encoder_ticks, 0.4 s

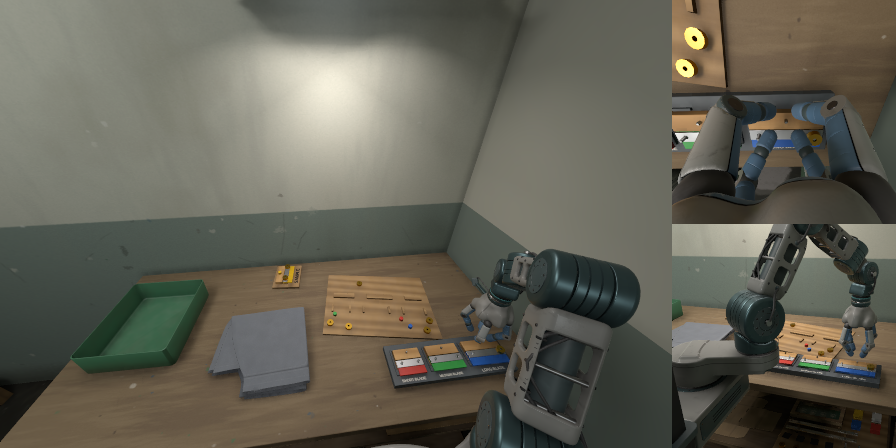R joints 72 -36 25 109 0 46 101, 416 -377 80, 0 0 -100, -72 -69 0, 34, tips 0 -26 157, 27 0 158, 0 26 157, -26 0 157. Torso joints 578. Base. Camera 30 152 773, 85 -10 -52, -12 -99 0
2865,1637,2330,3287,2051,2576,3192,34,0,-26,157,27,0,158,0,26,157,-26,0,157,578,0,0,2048

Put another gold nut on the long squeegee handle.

2824,1523,2364,3229,2051,2598,2894,34,0,-27,157,27,0,157,0,26,157,-27,0,157,578,0,0,2048
